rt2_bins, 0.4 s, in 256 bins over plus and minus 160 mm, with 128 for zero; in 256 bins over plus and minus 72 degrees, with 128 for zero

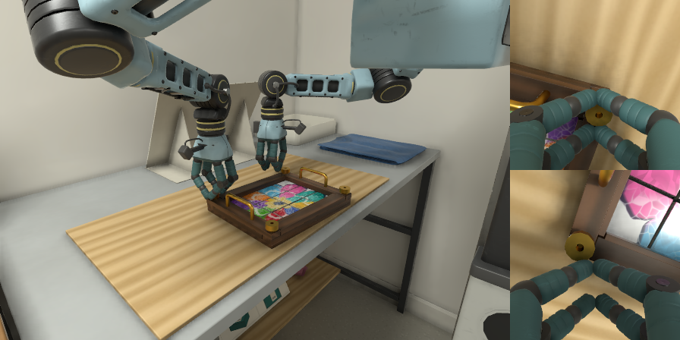R 437 -112 57, 0 0 -100, -30 95 0, 0, tips 18 -9 128, 19 6 128, -19 7 128, -19 -7 128. L 421 103 56, 0 0 -100, 98 19 0, 0, tips 19 7 128, 19 -5 127, -19 -6 128, -19 6 128. Base. Camera -76 490 332, 65 -68 -34, -72 -69 -1

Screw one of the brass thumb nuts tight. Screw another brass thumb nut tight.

0 128 128 128 128 128 123 227 128 126 129 128 129 129 128 129 129 128 127 129 128 128 128 128 128 124 250 128 133 130 128 121 132 128 121 132 128 136 132 128 128 128
